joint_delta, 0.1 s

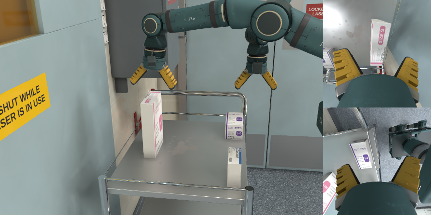R joints 11 17 14 134 -41 39 -53, 399 -189 165, 0 0 -100, -100 0 0, 86. L joints -23 67 -16 39 -6 75 104, 731 9 228, 10 -1 -99, 99 -5 10, 87. Torso joints 177. Camera 483 1037 541, 20 -92 -34, -98 -20 -4

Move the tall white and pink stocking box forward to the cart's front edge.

R500500500500500500500500 L501506499497501498505501
